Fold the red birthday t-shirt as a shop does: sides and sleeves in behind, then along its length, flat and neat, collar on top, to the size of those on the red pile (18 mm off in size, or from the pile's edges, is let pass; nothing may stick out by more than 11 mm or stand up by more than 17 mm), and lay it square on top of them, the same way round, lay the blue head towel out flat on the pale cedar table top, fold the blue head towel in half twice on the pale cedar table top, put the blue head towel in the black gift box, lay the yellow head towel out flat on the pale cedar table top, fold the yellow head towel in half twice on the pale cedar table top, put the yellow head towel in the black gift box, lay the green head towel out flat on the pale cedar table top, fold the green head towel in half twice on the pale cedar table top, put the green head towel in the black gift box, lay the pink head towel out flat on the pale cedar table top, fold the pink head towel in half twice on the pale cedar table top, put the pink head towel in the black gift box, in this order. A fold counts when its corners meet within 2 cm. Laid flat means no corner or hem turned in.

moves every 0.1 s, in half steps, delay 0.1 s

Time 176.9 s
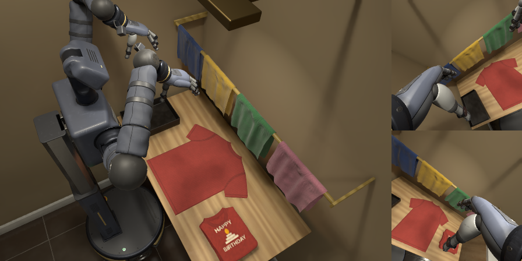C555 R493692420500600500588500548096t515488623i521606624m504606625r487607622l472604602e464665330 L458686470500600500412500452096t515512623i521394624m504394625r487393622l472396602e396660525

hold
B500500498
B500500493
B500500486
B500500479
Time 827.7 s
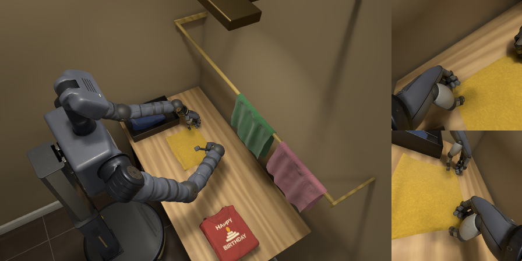C555 R533863462488599494506507600030t515524624i521570625m505569625r488570622l472573609e503794375 L513863513500598481411491455030t515476625i521431625m504431625r487430622l472428609e418798486

L500486500
Rm499502501 L500482500
L498478499
L497476496500498500500
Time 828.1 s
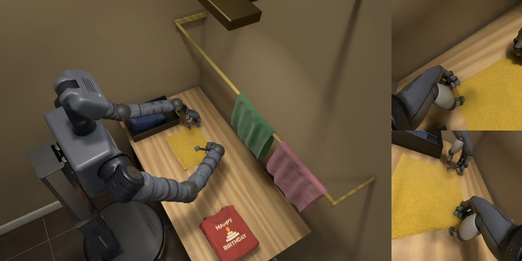C555 R533863462488599494506507600030t515524624i521570625m504569625r488570622l472573609e503794375 L513860513500598481411491455030t515476625i521431625m504431625r487430622l472428609e417798486

L497476492
L495478487502496501500
L493480481
L492482479503498499500
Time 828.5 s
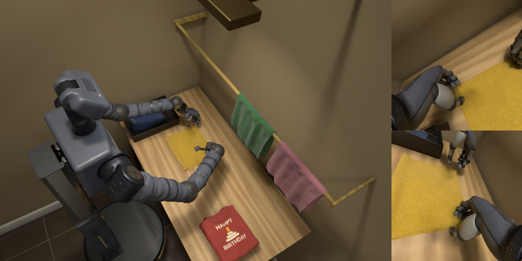C555 R533863462487599494506507600030t515524624i521570625m504569625r488570622l472573609e503794375 L512855511500598482412492453030t515476625i521431625m504431625r487430622l472428609e413800486

L492484479503498499500
L492488479502498501500
L495492482
L495496487
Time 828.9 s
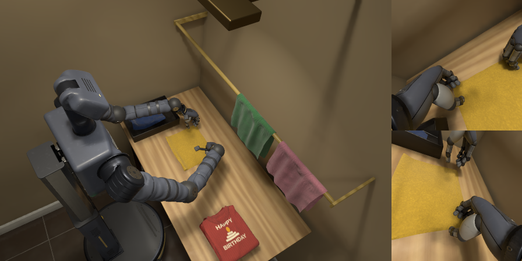C555 R533863462487599494506507600030t515524624i521570625m504569625r488570622l472573609e503794375 L511852507501599484413493451030t515476625i521431625m504431625r487430622l472428609e410802485

L498498495500500500500
hold
Rm501502500
hold
L501500498
R500502500m500502501 L500500491
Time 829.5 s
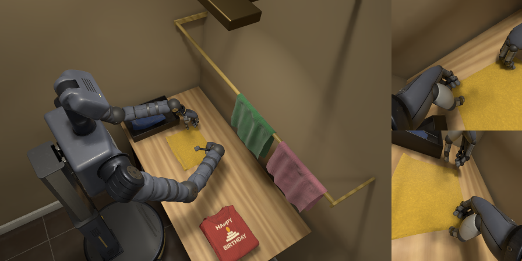C555 R533863462487599494506507600030t515524624i521570625m505570625r488570622l472573609e503794375 L510851506501599484413493451030t515476625i521431625m504431625r487430622l472428609e410802485

L498500481502498501500
L494500471
L492500461500498500500e486508498
L492500452500496500500e483506503
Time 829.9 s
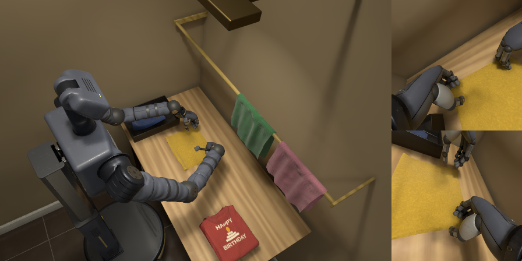C555 R533863462487599494506507600030t515524624i521570625m504570625r488570622l472573609e503794375 L509851502501599485413493450030t515476625i521431625m504431625r487430622l472428609e409803483

L490500447e485510493
Rm499501502 L489502442500498500500e487514481
L492500441500496500500e489510486
L492500441e492504494
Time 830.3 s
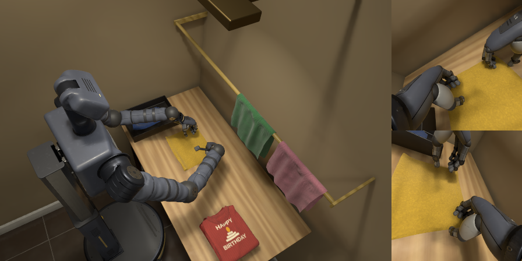C555 R533863462487599494506507600030t515524624i521570625m504569625r488570622l472573609e503794375 L507851489501599485415493448030t515476625i521431625m504431625r487430622l472428609e405806481

L490502445499496502500e493506490
Rm500502501 L490502445
L490502445502498501500
L492502446502498501500
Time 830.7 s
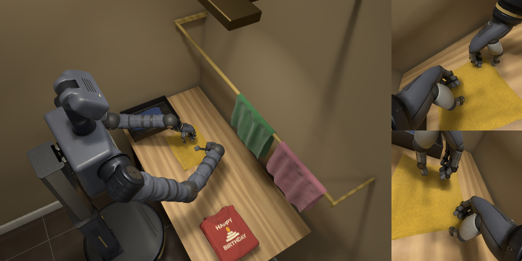C555 R533863462487599494506507600030t515524624i521570625m504569626r488570622l472573609e503794375 L505851479501599485416493446030t515476625i521431625m504431625r487430622l472428609e404807478

L492502446500496500500
Rm500503500 L492502446500496500500
L491504447
L491504447499496502500
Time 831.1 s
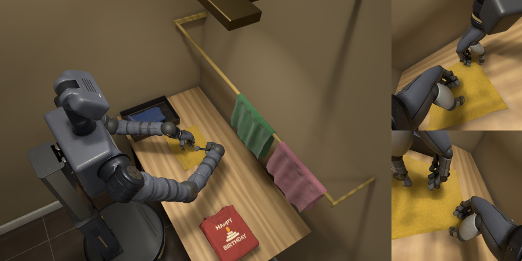C555 R533863462487599494506507600030t515524624i521570625m504569626r488570622l472573609e503794375 L504852467502599486418493444030t515476625i521431625m504431625r487430622l472428609e403810472

L491504447
L492506446502498501500
L491512447
L491522447
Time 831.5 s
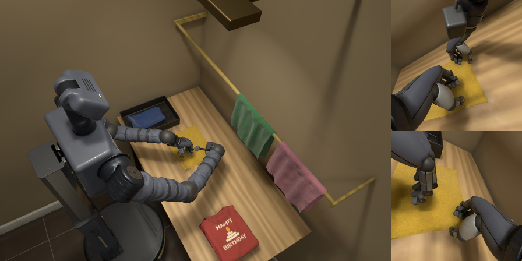C555 R533863462487599494506507600030t515524624i521570625m504570625r488570622l472573609e503794375 L502853454501599487419493442030t515476625i521431625m504431625r487430622l472428609e402813463

L492530452
L494532462
L497530479
L499526488
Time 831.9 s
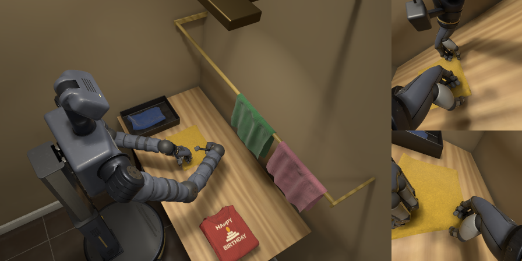C555 R533863462487599494506507600030t515524624i521570625m504570625r488570622l472573609e503794375 L500859445501599487419493442030t515476625i521431625m504431625r487430622l472428609e401814458

Rm500502502 L500520496
L501512498
hold
hold
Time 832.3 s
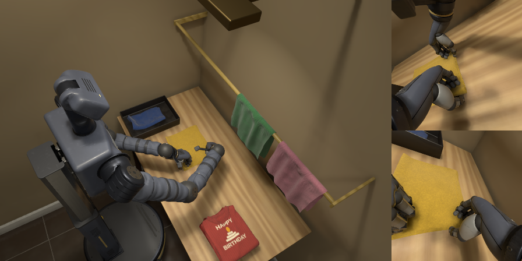C555 R533863462487599494506507600030t515524624i521570625m504569626r488570622l472573609e503794375 L500863444501599487419493442030t515476625i521431625m504431625r487430622l472428609e401814457

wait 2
L499502502
L499504502
L500504500
hold
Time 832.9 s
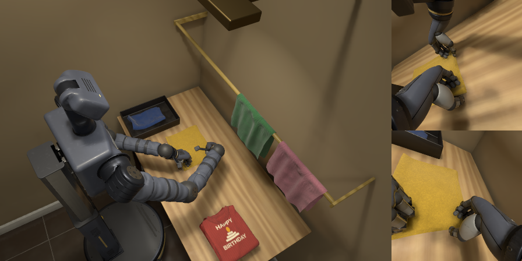C555 R533863462488599494506507600030t515524624i521570625m504569626r488570622l472573609e503794375 L500863444501599487419493442030t515476625i521431625m504431625r487430622l472428609e401814457

L500504500
Rm499503500 L500504500
L502504501
L502504501
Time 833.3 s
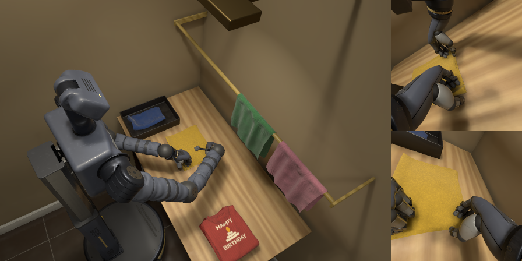C555 R533863462487599494506507600030t515524624i521570625m504570625r488570622l472573609e503794375 L500864444501599487419493442030t515476625i521431625m504431625r487430622l472428609e401814457

Rm500502501
hold
Lm499498501
hold
R502504496 L499504497i500499500
R501504489500502500500 L496504494500504500500
R501504478500504500500 L493504490500506500500
R502506468499506502500m500500501 L493504488499510502500
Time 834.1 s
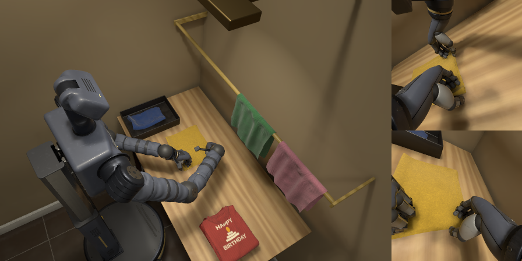C555 R533863461488599494507506600031t515524624i521570625m504571625r488570622l472573609e503795372 L500864444502599487418494443030t515476625i521430625m503431625r487430622l472428609e400814457

R502506459497508501500 L491506482499512502500
R500506452497508501500 L488506479499514502500m501499502
R499506446497510501500m500499501 L484504477499516502500
R497506446499510502500 L484506477497518501500
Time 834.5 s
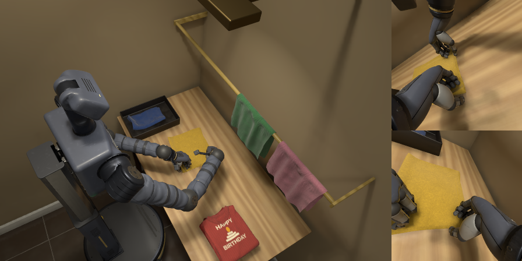C555 R534863454487599495511507599031t515524624i521570625m504571626r488570622l472573609e503796365 L498864440500599487414494450030t515476625i521430625m504430625r487430622l472428609e399814458

R494506446499510502500 L483508479497518501500
R491506447497510501500 L482506478499518502500
R489506448497510501500m500499500 L479506479499518502500
R486506449499510502500 L477506483499516502500m500499500
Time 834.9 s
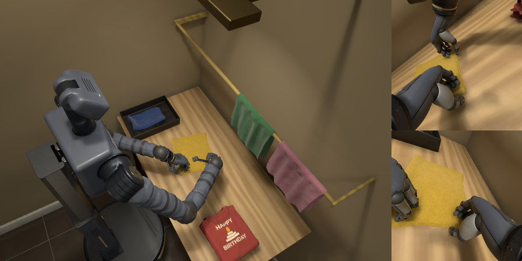C555 R532863442487599496519507598031t515524624i521570625m504570626r488570622l472573609e501798349 L495864436499599487407494463030t515476625i521430625m504430626r487430622l472428609e396814461

R483506450499510502500 L477506483499516502500
R483506452497510501500 L479508484499518502500
R481506451497510501500 L478506485499518502500
R479506450499510502500 L476506485499516502500
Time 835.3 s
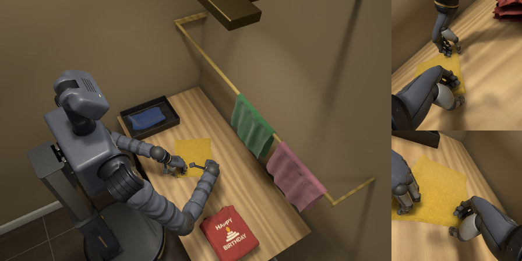C555 R529863432487599497527507596030t515524624i521570625m504569625r488570622l472573609e498799338 L490864432497599487403494474030t515476625i521430625m504430625r487430622l472428609e393814463

R476506451499510502500 L476506485499516502500
R475504453497510501500 L476506485499518502500m499500501
R473504454497510501500 L475506486499518502500
R470506455499510502500m500501501 L475506488499518502500
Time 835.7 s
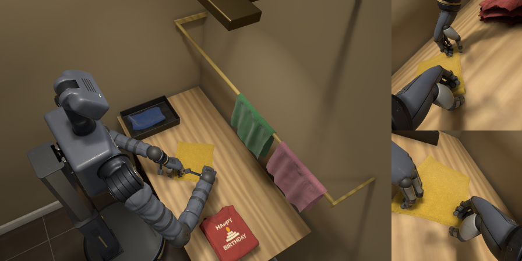C555 R524863423486599498534507594030t515524624i521570625m504569625r488570622l472573609e493798327 L486864429496599488401494486030t515476625i521430625m504430625r487430622l472428609e390814466

R469506457499510502500 L472506489499518502500
R467506456497510501500 L473506492499516502500
R467504458497510501500 L473506492499516502500
R463506461499510502500 L473506492501518503500
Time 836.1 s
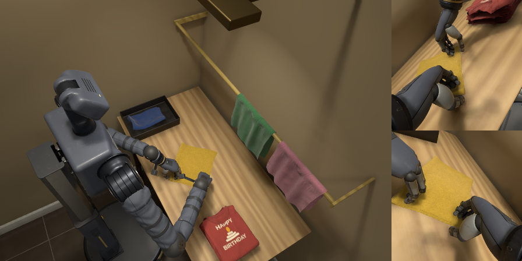C555 R518863414486599499540507591030t515524624i521570625m504569625r488570622l472573609e488797318 L481864427494599488400494499030t515476625i521430625m503431625r487430622l472428609e387813470

R461506464499510502500 L472506494501518503500
R460506464499510502500 L471506495499518502500m501499501
R459506465499510502500 L470506497499518502500
R456506466497510501500 L470506497499518502500
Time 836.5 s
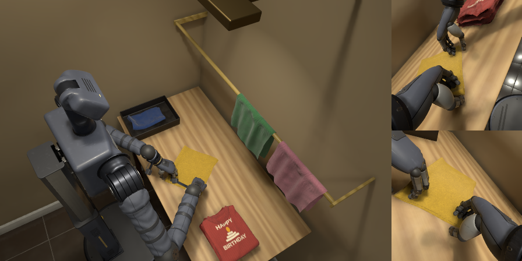C555 R510863407486599500547506588030t515524624i521570625m504570625r488570622l472573609e481795310 L476864426493599489401494512030t515476625i521430625m504430625r487430622l472428609e385812475

R455506468497510501500 L470506497499520502500
R454506470499510502500 L470506499501520503500
R454506472499510502500 L471506500501518503500
R453506474497510501500 L471506500499518502500
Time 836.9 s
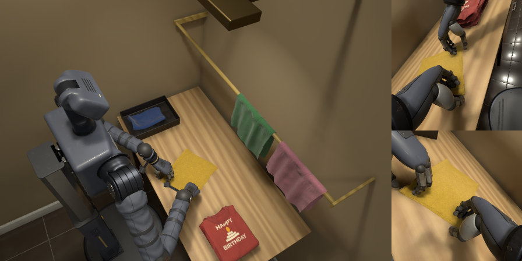C555 R502863401486599501553506585030t515524624i521570625m504570625r488570622l472573609e474795305 L471864425492599490403494524030t515476625i521430625m504430625r487430622l472428609e383810479

R452506475497510501500 L472506503499518502500
R451506477499510502500 L471506504501518503500
R450506479499510502500 L471506504500518504500m499500500
R449504483499510502500 L471506506501518503500
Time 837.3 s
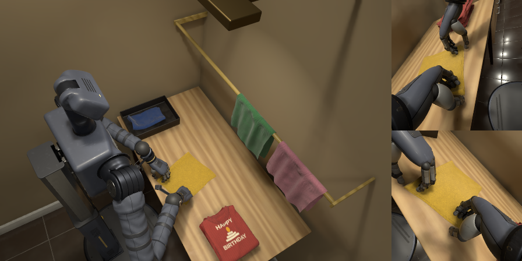C555 R491863396487599502559506580030t515524624i521570625m504569625r488570622l472573609e461794299 L465864426490599492407494537030t515476625i521430625m504430625r487430622l472428609e381807485

R449504485499510502500 L470506508499518502500
R448504489499510502500 L472506509499518502500
R450504490497508501500 L473506510501516503500m500499501
R455504492497508501500 L476506509501514503500
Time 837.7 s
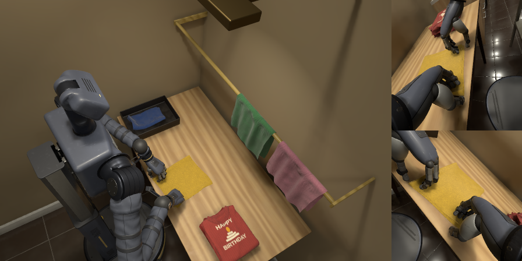C555 R481863393487599503565506576030t515524624i521570625m504570625r488570622l472573609e449793298 L459864427489599493413494549030t515476625i521430625m504431625r487430622l472428609e380804490

R465506495499506502500 L481506509501512503500
R473506496499506502500 L485506508501510503500
R483506499 L489506506499506502500
hold
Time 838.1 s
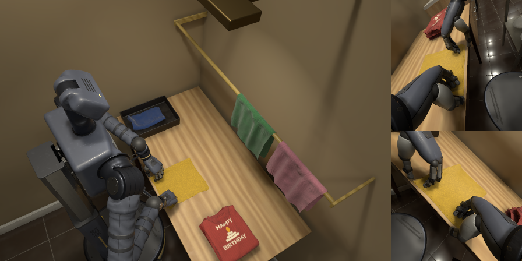C555 R475863392487599503568506573030t515524624i521570625m504569625r488570622l472573609e442793298 L456864428489599494417494555030t515476625i521430625m504430625r487430622l472428609e379802493

R496504498
hold
Lm500500502
hold
R498502499 L497502501
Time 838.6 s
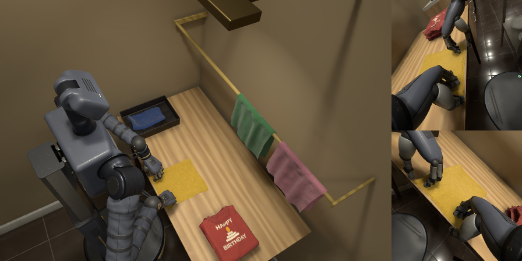C555 R474863392487599503568507573030t515524624i521570625m504569625r488570622l472573609e441793298 L456864429489599494417494556030t515476625i521430625m504431625r487430622l472428609e379802493

R498498499 L496498503
R500492500m500501500 L497494501m501499501
R500486500 L497488501m501499500
R500486500502502496500t500499500r500501500 L500486500502494496500t500501500l500499500
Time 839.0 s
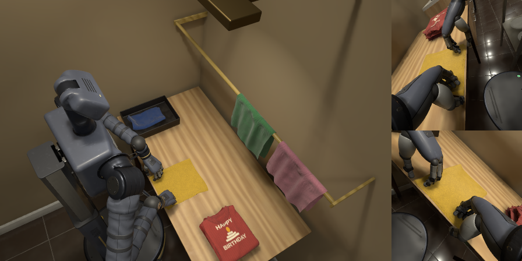C555 R473863392486599503568507573031t515524624i521570625m504570626r488570622l472573609e441793298 L455863429488599494418494556030t515476625i521430625m504430627r487430622l472428609e379802494

R501492498506502492500 L497488501500484491500m500500499
R498498495508502488500i500501500r500501500l500501500 L494494499499476488500i500499500m499499499r500499500l500498500
R499500493507504485500 L496496500500474487500t500501500
R500500491507504485500t500499500i500502500m500501500r500501500 L496496500500474485500t500501500i500499500r500498500
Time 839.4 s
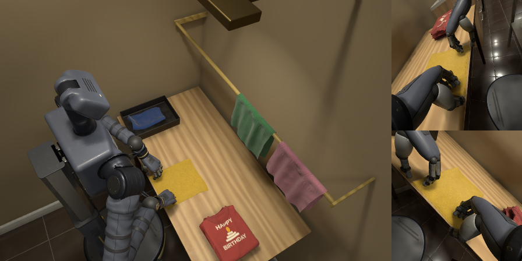C555 R474861391491599506569501572032t515523624i521570625m504570625r488571622l472573609e437791296 L455861429494600493412498547031t515476625i521430625m504430626r487430622l472427609e373803491

R501500489509504486500i500501500 L496498500500474485500i500499500
R501500489509504486500t500498500i500501500m500502500r500502500l500501500 L496500500500474485500t500502500i500499500m500499500l500499500
R500500491507504485500i500501500m500501500r500501500 L496498498500474485500i500499500
R499502493508502484500m500501500r500501500l500502500 L495498497500474485500i500498500m500498500r500499500l500498500
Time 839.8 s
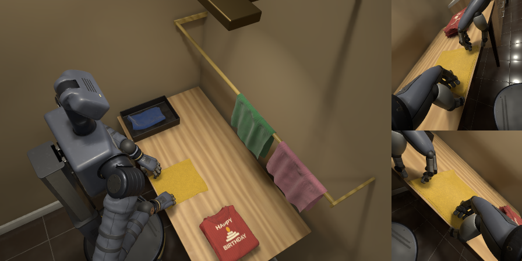C555 R474860389503599513571489569034t515522624i521571625m504572626r488572622l472574609e425787297 L455860429508599493404509527034t515478625i521429625m504428626r487428622l472426609e359805481

R498502495507502485500i500501500r500501500 L495500497500474485500i500499500m500499500
R497502496507504485500t500499500i500501500m500501500 L496502498500474485500t500501500i500499500m500499500r500498500
R499502497509504486500i500501500r500501500 L496504498502476486500i500499500
R499504497508502488500t500498500i500502500m500502500r500501500l500501500 L497504496503476484500t500502500m500499500l500499500
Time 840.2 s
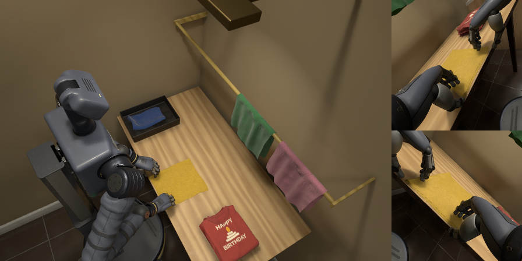C555 R475861388513598517571479567036t515521624i521573625m504573626r488573622l472575609e416785300 L454860428518598495402519511036t515479625i521427625m504427626r487427622l472424609e351806471

R498506499508502488500i500501500m500501500r500501500 L496506494503476484500i500499500
R496508498508504488500i500501500m500501500r500501500l500502500 L497510492503476484500i500499500m500499500r500499500l500498500e463494403
R496508498508504488500r500501500 L498510490503474484500e469490391
R496508500508502488500t500499501i500501500m500501500r500501500 L498512490505476485500t501501500i500499500m500499500
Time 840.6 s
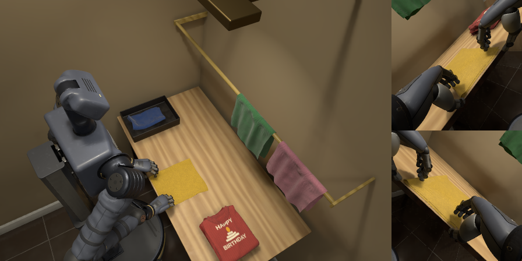C555 R474862388522595523570468564039t515520624i521574625m504574626r487574622l472576609e405784307 L454861427530595501405530494039t514480625i521426625m504426626r487426622l472423609e342806453

R498508499507502490500r500501500 L499512493504480486500e486482397
R500508500506502492500t500499500 L499510493502484490500e494484427
R500506500504502495500 L500506496503488493500e500490453
R499504502502500496500 L501504498
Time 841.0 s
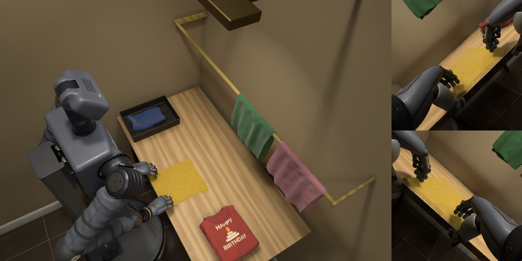C555 R474863388529592527568460561041t515519625i521575625m504575626r487575622l472577609e397784316 L454863426538592508410539481041t515481625i521425625m504425626r487425622l472422609e339802432

R500500500501500498500 L500502500501498498500
R500500500
hold
hold
